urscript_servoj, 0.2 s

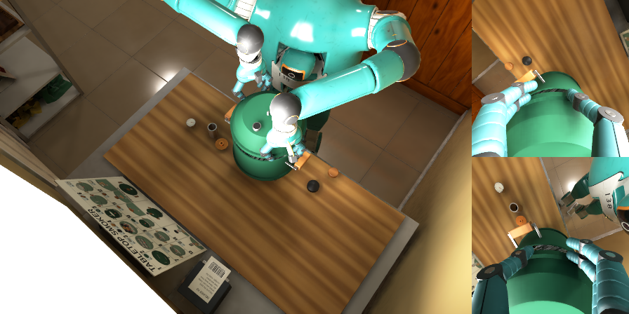R joints 139 63 -96 116 130 -82 -66, 333 -101 1141, -3 0 -100, -76 64 2, 51, tips 0 -35 146, 12 33 146, -12 33 147. L joints 133 39 -104 69 -52 88 -9, 514 51 1145, 0 3 -100, 52 -85 -2, 50, tips 0 33 146, 12 -28 146, -12 -39 147. Torso joints 474. Base. Camera 959 133 2087, -38 -20 -90, -34 94 -6
servoj([2.4232, 1.0966, -1.6815, 2.0302, 2.2685, -1.4265, -1.1473]) # right
rq_move(152) # right
set_thumb([0.000, -0.035, 0.146]) # right
set_index([0.012, 0.033, 0.146]) # right
set_middle([-0.012, 0.033, 0.147]) # right
servoj([2.3152, 0.6757, -1.8070, 1.2006, -0.9057, 1.5405, -0.1496]) # left
rq_move(154) # left
set_thumb([0.000, 0.033, 0.146]) # left
set_index([0.012, -0.028, 0.146]) # left
set_middle([-0.012, -0.039, 0.147]) # left
set_torso([0.474])
set_base([0.000, 0.000, 0.0000])

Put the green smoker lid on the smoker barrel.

servoj([2.4255, 1.0922, -1.6798, 2.0144, 2.2599, -1.4161, -1.1428]) # right
rq_move(183) # right
set_thumb([0.000, -0.031, 0.145]) # right
set_middle([-0.012, 0.016, 0.143]) # right
servoj([2.3213, 0.6749, -1.7967, 1.2186, -0.8892, 1.5398, -0.1469]) # left
rq_move(181) # left
set_thumb([0.000, 0.033, 0.145]) # left
set_index([0.012, -0.031, 0.146]) # left
set_middle([-0.012, -0.033, 0.146]) # left
set_base([0.001, 0.001, 0.0017])
